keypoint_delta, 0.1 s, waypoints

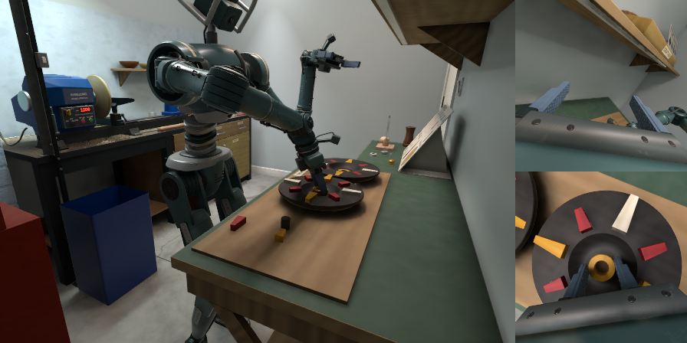R 198 322 852, 36 93 5, 14 0 -99, 47. L 295 -60 1067, 40 7 -91, -89 -22 -41, 110. Base. Camera 1228, 0 31 95, 100 -1 0

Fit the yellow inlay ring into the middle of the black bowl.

R499519499501498493500499511 L500500500 B501501500
